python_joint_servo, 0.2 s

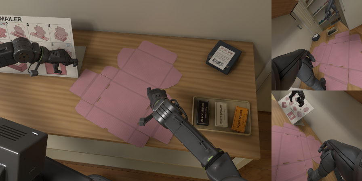R joints 122 61 -124 127 75 -38 36, 469 -149 224, 7 7 -99, 78 62 10, 34, tips 13 6 98, 13 68 91, 5 37 62, -9 34 56, -18 32 50. L joints 124 72 -126 118 104 -40 -7, 476 227 228, 4 -8 -100, -68 73 -9, 34, tips 13 -6 98, 13 -68 91, 5 -36 62, -8 -34 56, -18 -33 50. Torso joints 769. Base. Camera 95 -316 1140, 39 24 -89, 42 -91 -6
right.servo_j([2.122, 1.062, -2.169, 2.222, 1.304, -0.662, 0.630])
right.gripper.move(0.034)
right.move_thumb(0.013, 0.006, 0.098)
right.move_index(0.013, 0.068, 0.091)
right.move_middle(0.005, 0.037, 0.062)
right.move_ring(-0.009, 0.034, 0.056)
right.move_little(-0.018, 0.032, 0.050)
left.servo_j([2.170, 1.256, -2.207, 2.064, 1.810, -0.701, -0.131])
left.gripper.move(0.034)
left.move_thumb(0.013, -0.006, 0.098)
left.move_index(0.013, -0.068, 0.091)
left.move_middle(0.005, -0.036, 0.062)
left.move_ring(-0.008, -0.034, 0.056)
left.move_little(-0.018, -0.033, 0.050)
torso.move(0.769)
base.move(0.000, 0.000, 0.000)

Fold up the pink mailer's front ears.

right.servo_j([1.888, 1.179, -2.201, 2.213, 1.436, -0.441, 0.044])
right.gripper.move(0.032)
right.move_thumb(0.013, 0.008, 0.092)
right.move_ring(-0.009, 0.033, 0.056)
right.move_little(-0.018, 0.033, 0.050)
left.servo_j([1.840, 1.209, -2.135, 1.937, 2.178, -0.620, -0.894])
left.gripper.move(0.032)
left.move_thumb(0.013, -0.008, 0.092)
left.move_little(-0.018, -0.033, 0.051)
